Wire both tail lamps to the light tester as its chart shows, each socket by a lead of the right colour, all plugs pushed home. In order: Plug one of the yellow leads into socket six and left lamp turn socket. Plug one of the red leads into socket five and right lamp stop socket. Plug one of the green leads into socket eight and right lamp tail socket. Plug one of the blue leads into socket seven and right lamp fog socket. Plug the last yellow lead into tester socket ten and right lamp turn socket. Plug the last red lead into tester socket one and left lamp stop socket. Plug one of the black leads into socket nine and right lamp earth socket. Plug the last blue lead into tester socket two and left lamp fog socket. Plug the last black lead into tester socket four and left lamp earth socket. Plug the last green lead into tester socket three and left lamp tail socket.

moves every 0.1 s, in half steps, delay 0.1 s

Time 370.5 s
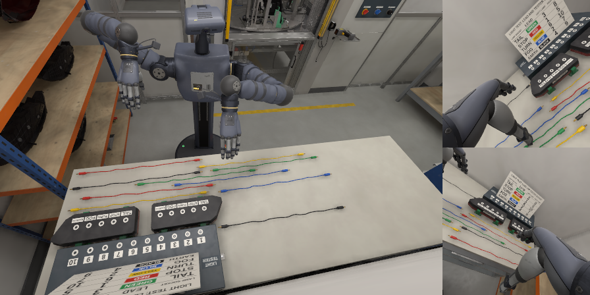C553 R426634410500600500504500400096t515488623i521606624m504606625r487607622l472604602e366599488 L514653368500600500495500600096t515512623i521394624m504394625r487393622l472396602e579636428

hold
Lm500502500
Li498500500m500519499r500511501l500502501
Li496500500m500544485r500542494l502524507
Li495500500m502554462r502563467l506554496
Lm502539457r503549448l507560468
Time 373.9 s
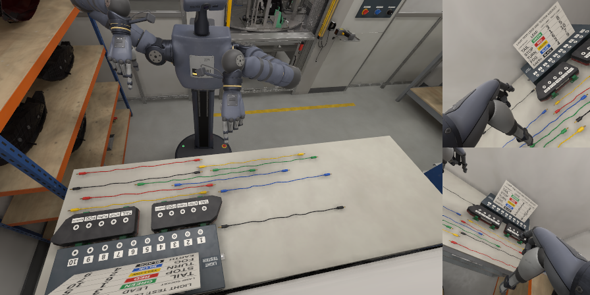C553 R426612410500600500504500400072t515488623i515606624m506544574r490540567l479539560e366577489 L514631368500600500495500600072t515512623i515394624m506456575r490460566l479461560e579614427

hold
L500498502
L498500500500500502500
L492504500501502506500
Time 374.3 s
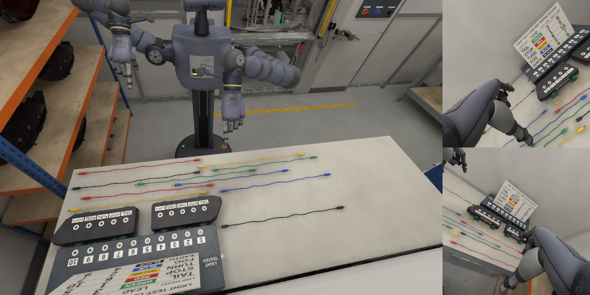C553 R426611410500600500504500400072t515488623i515606624m506544574r490540567l479539560e366577489 L514630368500600500495500600072t515512623i515394624m506456575r490460566l479461560e579614427

L482508500503502512500
L474510502504504518500e504506501
L464510504506504525500
L454510506508504533500
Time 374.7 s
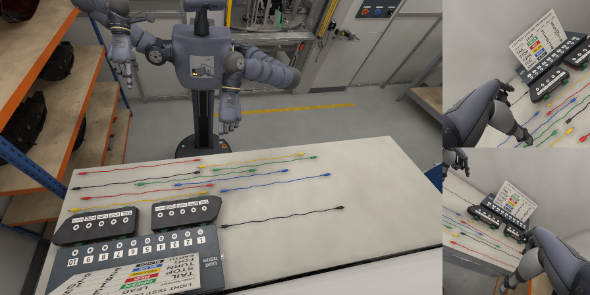C553 R426611410500600500504500400072t515488623i515606624m506544574r490540567l479539560e366577489 L509632368489599503498497600072t515512623i515394624m506456575r490460566l479461560e579615427

L446510508509506539500e506524499
L441506510510506545500e509520502
L435500513514504552500e508528500
L432490518520502559500e506538499
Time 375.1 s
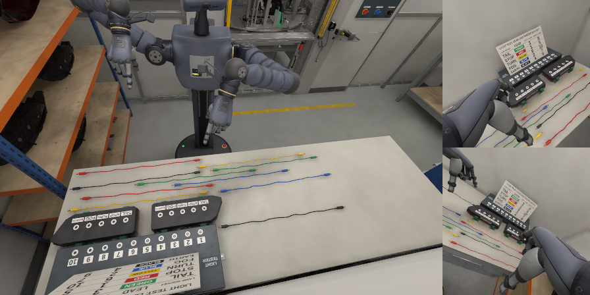C553 R426612410500600500504500400072t515488623i515606624m506544574r490540567l479539560e366577489 L495634371460591511504489599072t515512623i515394624m506456575r490460566l479461560e580620427

L433480520523500564500e506538501
L436470517528498569500e509542504
L443454513534496576500e509542504
L457442508537492582500e510546506
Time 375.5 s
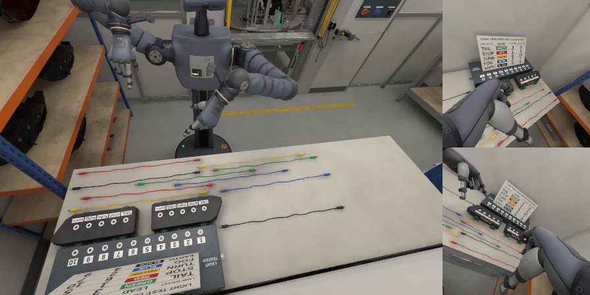C553 R426611410500600500504500400072t515488623i515606624m506544574r490540567l479539560e366577489 L479627375422557526513474596072t515512623i515394624m506456575r490460566l479461560e581628427

L472430502542490585500e508550506
L492422492549488587500e508550508
L513420476554486590500e507554511
L535418463556486592500e507550513
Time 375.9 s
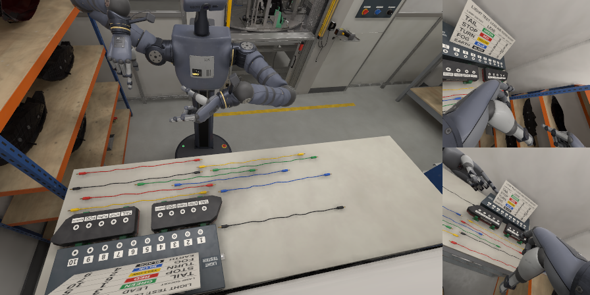C553 R426611410500600500504500400072t515488623i515606624m506544574r490540567l479539560e366577489 L473609374404489526528455585072t515512623i515394624m506456575r490460566l479461560e582638428

L555424452558486591500e505548513
L571436443558484591500e503544512
L584450436560484591500e503538512
L595468433560484589500
